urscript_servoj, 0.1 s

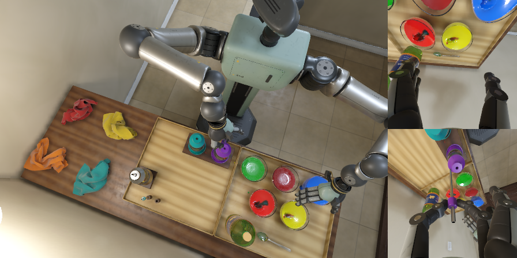R joints 133 34 -97 117 -67 31 31, 454 -32 415, 15 32 -94, -90 44 1, 10, tips 0 -15 144, 23 78 145, 0 13 146, -23 78 145. L joints 84 78 -66 115 -83 -11 35, 552 422 283, 50 1 -87, -1 100 0, 126, tips 0 75 145, 23 -74 147, 0 -74 146, -23 -74 147. Torso joints 811. Base. Camera 652 -81 1232, -25 -10 -96, -33 94 -1
servoj([2.3187, 0.5955, -1.6948, 2.0455, -1.1608, 0.5409, 0.5373]) # right
rq_move(234) # right
set_thumb([0.000, -0.015, 0.144]) # right
set_index([0.023, 0.078, 0.145]) # right
set_middle([0.000, 0.013, 0.146]) # right
set_ring([-0.023, 0.078, 0.145]) # right
servoj([1.4738, 1.3619, -1.1480, 2.0070, -1.4535, -0.1967, 0.6116]) # left
rq_move(0) # left
set_thumb([0.000, 0.075, 0.145]) # left
set_index([0.023, -0.074, 0.147]) # left
set_middle([0.000, -0.074, 0.146]) # left
set_ring([-0.023, -0.074, 0.147]) # left
set_torso([0.811])
set_base([0.000, 0.000, 0.0000])

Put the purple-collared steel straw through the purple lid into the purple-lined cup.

servoj([2.3059, 0.5907, -1.6712, 2.0765, -1.1301, 0.5604, 0.4963]) # right
rq_move(255) # right
set_thumb([0.000, -0.001, 0.138]) # right
set_middle([0.000, -0.009, 0.135]) # right
servoj([1.4751, 1.3597, -1.1474, 2.0050, -1.4549, -0.1959, 0.6122]) # left
rq_move(1) # left
set_middle([0.000, -0.074, 0.147]) # left
set_ring([-0.023, -0.073, 0.147]) # left
set_base([0.000, 0.000, -0.0001])
